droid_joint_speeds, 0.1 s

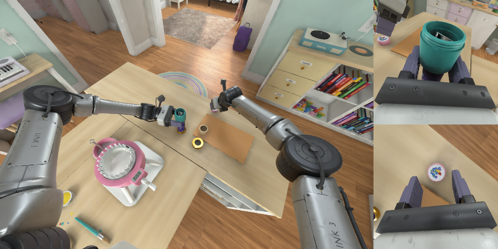R joints 85 2 -107 48 -90 47 17, 721 35 65, 40 26 -88, 55 -84 0, 56. L joints 89 50 -126 92 -148 -49 40, 532 178 110, 14 -99 -5, -99 -14 0, 51. Torso joints 246. Camera 224 25 620, 48 19 -85, 37 -93 0

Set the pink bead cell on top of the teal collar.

[-0.26, -0.31, 0.15, -0.75, 0.17, -0.06, -0.53, 0.41, -0.01, -0.01, 0.01, 0.00, 0.01, 0.00, 0.00, 0.58, 0.000]
